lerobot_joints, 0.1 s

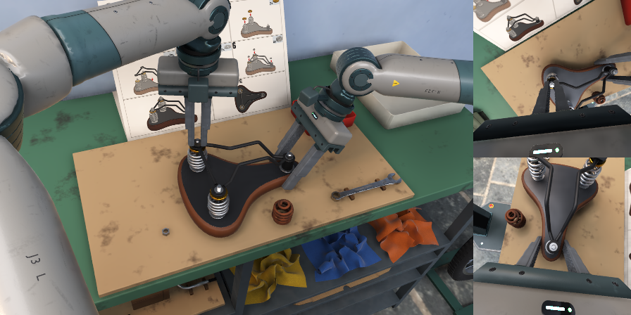R joints 96 47 -95 109 -73 66 -31, 579 -141 33, 0 42 -91, 100 0 0, 55. L joints 114 15 -105 83 113 -84 46, 640 27 129, 1 0 -100, -32 -95 0, 12. Torso joints 591. Base. Camera 109 207 676, 61 -31 -73, -38 -92 8
{"right_j1.pos": 96.4, "right_j2.pos": 46.8, "right_j3.pos": -95.2, "right_j4.pos": 108.7, "right_j5.pos": -73.4, "right_j6.pos": 66.2, "right_j7.pos": -31.1, "right_grip.pos": 43, "left_j1.pos": 113.9, "left_j2.pos": 14.7, "left_j3.pos": -105.3, "left_j4.pos": 83.3, "left_j5.pos": 113.5, "left_j6.pos": -84.4, "left_j7.pos": 45.5, "left_grip.pos": 9, "t1.pos": 591.4, "forward.pos": 0.0, "left.pos": 0.0, "turn_left.pos": 0.0}

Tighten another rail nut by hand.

{"right_j1.pos": 96.5, "right_j2.pos": 46.8, "right_j3.pos": -95.2, "right_j4.pos": 108.7, "right_j5.pos": -73.3, "right_j6.pos": 66.3, "right_j7.pos": -31.1, "right_grip.pos": 35, "left_j1.pos": 111.4, "left_j2.pos": 15.1, "left_j3.pos": -101.4, "left_j4.pos": 82.9, "left_j5.pos": 111.0, "left_j6.pos": -87.5, "left_j7.pos": 12.5, "left_grip.pos": 0, "t1.pos": 590.4, "forward.pos": 0.0, "left.pos": 0.2, "turn_left.pos": 0.0}
